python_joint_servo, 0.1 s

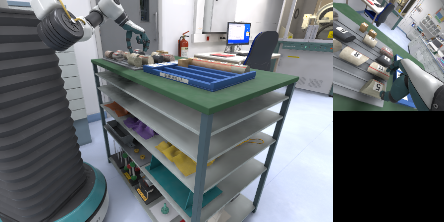R joints -13 30 125 -4 -83 53, 368 -394 972, 6 -6 -100, 77 -63 8, 58, tips 15 10 124, 23 83 125, 7 83 125, -10 40 66, -21 39 59. Torso joints 453. Base. Camera -472 -853 1060, 86 31 -41, 34 -94 1
arm.servo_j([-0.228, 0.525, 2.182, -0.068, -1.455, 0.932])
arm.gripper.move(0.058)
arm.move_thumb(0.015, 0.010, 0.124)
arm.move_index(0.023, 0.083, 0.125)
arm.move_middle(0.007, 0.083, 0.125)
arm.move_ring(-0.010, 0.040, 0.066)
arm.move_little(-0.021, 0.039, 0.059)
torso.move(0.453)
base.move(0.000, 0.000, 0.000)

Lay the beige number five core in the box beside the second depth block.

arm.servo_j([-0.278, 0.518, 2.229, -0.047, -1.394, 0.864])
arm.move_ring(-0.010, 0.041, 0.066)
